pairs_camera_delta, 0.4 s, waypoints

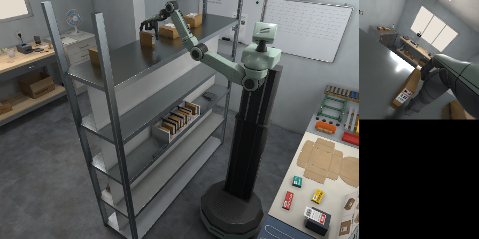R -214 -610 1860, -21 77 60, -86 -44 27, 88, tips 19 -11 148, 27 50 77, 6 141 148, -13 45 71. Base. Camera 1440, 1 -81 -58

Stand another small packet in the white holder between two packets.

position x=-11 y=+19 z=-17 rotation rx=-3.0 ry=-1.7 rz=+0.7 grip=+1 thumb thumb_x=+0 thumb_y=+0 thumb_z=+0 index index_x=+0 index_y=-1 index_z=+1 middle middle_x=+0 middle_y=+0 middle_z=+0 ring ring_x=+0 ring_y=+0 ring_z=+1 | base forward=+0 left=+0 turn_left=+0.0
